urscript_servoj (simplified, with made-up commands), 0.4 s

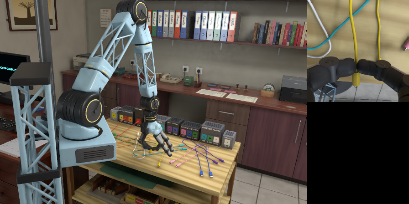R joints -41 38 -9 135 11 5 64, 449 222 865, 7 -5 -100, 76 -65 9, 0, tips 0 -15 157, 30 105 170, 0 8 160, -30 113 167. Torso joints 584. Base. Camera -9 -986 1565, 33 89 -31, 94 -34 4
servoj([-0.7113, 0.6636, -0.1590, 2.3631, 0.1851, 0.0911, 1.1091])
rq_move(255)
set_thumb([0.000, -0.015, 0.157])
set_index([0.030, 0.105, 0.170])
set_middle([0.000, 0.008, 0.160])
set_ring([-0.030, 0.113, 0.167])
set_torso([0.584])
set_base([0.000, 0.000, 0.0000])

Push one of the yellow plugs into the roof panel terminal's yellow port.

servoj([-0.7903, 0.5117, -0.1417, 2.3287, -0.0321, 0.2492, 1.0085])
set_thumb([0.000, -0.012, 0.156])
set_index([0.030, 0.106, 0.170])
set_middle([0.000, 0.003, 0.158])
set_ring([-0.030, 0.115, 0.165])
set_base([0.000, 0.000, -0.0001])
